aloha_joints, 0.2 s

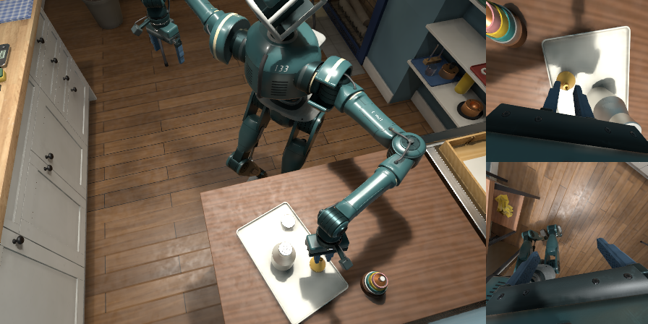R joints 15 119 21 123 -45 102 -141, 261 -324 1186, 0 0 -100, 0 -100 0, 110. L joints 101 69 -107 86 -95 79 -117, 494 475 945, 13 14 -98, 71 -70 -1, 26. Torso joints 386. Base. Camera 825 452 1918, -41 -33 -85, -60 80 -3
[1.761, 1.209, -1.859, 1.509, -1.666, 1.385, -2.037, 0.23, 0.265, 2.079, 0.366, 2.139, -0.789, 1.779, -2.459, 1.00, 0.386, 0.000, 0.000, 0.000]

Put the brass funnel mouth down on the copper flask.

[1.721, 1.205, -1.868, 1.505, -1.678, 1.339, -2.028, 0.23, 0.265, 2.078, 0.366, 2.140, -0.789, 1.779, -2.459, 1.00, 0.386, 0.000, 0.000, 0.000]
